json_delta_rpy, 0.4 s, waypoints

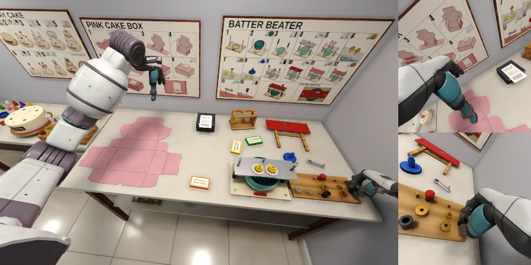R 486 -678 46, 0 0 -100, 97 -25 0, 15, tips 22 39 153, 34 74 155, 9 74 154. L 743 286 348, 0 0 -100, -100 0 0, 119, tips 21 13 152, 30 -130 154, 6 -130 154. Base. Camera 106 10 748, 68 8 -73, 12 -99 0

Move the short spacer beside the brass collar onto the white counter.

{"right": {"grip": 0.00, "thumb": {"thumb_x": 0.4, "thumb_y": 6.1, "thumb_z": -1.6}, "index": {"index_x": -0.8, "index_y": -4.6, "index_z": -1.4}, "middle": {"middle_x": -0.4, "middle_y": -3.7, "middle_z": -1.1}}, "left": {"position": {"x": 0.0, "y": 0.3, "z": -0.1}}, "base": {"forward": 0.0, "left": 0.1, "turn_left": 0.0}}
